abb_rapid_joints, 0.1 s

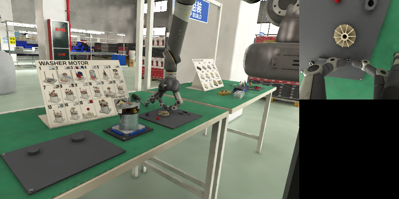R joints 29 58 -11 97 13 31 -49, 496 -334 16, 0 0 -100, 98 -21 0, 13, tips 0 -19 158, 30 124 157, 0 17 160, -30 125 157. Torso joints 879. Base. Camera 184 688 328, 37 -90 -24, -92 -39 5
MoveAbsJ [28.9,58.4,-10.8,97.3,13.2,30.6,-49.1], vmax, fine, tool0;
g_MoveTo 12.9;
Set_thumb [0.0,-19.2,158.1];
Set_index [30.3,124.4,157.0];
Set_middle [0.0,17.0,160.4];
Set_ring [-30.3,124.9,156.7];
Set_torso [879.4];
Set_base [0.0,0.0,0.0];

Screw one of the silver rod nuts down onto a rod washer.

MoveAbsJ [29.1,58.9,-10.6,97.1,13.3,30.2,-49.1], vmax, fine, tool0;
g_MoveTo 13.2;
Set_thumb [0.0,-19.1,158.2];
Set_index [30.3,124.7,156.7];
Set_middle [0.0,16.9,160.4];
Set_ring [-30.3,124.8,156.8];
